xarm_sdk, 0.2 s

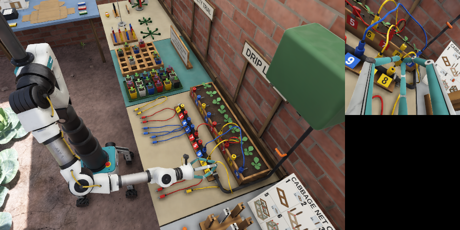R 764 -401 113, 95 17 -25, 21 -97 12, 7, tips 0 -15 198, 3 5 197, -6 6 197. Base. Camera 469 -840 1156, 10 61 -79, 98 -18 -1
arm.set_servo_cartesian([763.7, -400.7, 113.4, 153.9, -74.0, 37.2])
arm.set_gripper_position(35)
arm.move_thumb(0.0, -14.6, 198.4)
arm.move_index(3.4, 5.5, 197.4)
arm.move_middle(-6.4, 6.4, 196.9)
base.move(0.0, 0.0, 0.0)

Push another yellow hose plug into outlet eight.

arm.set_servo_cartesian([764.2, -400.4, 110.9, 150.1, -74.1, 41.3])
arm.set_gripper_position(0)
arm.move_thumb(0.0, 1.4, 193.4)
arm.move_index(-9.6, -7.5, 190.4)
arm.move_middle(6.6, -4.7, 190.9)
base.move(-0.1, -0.1, 0.0)
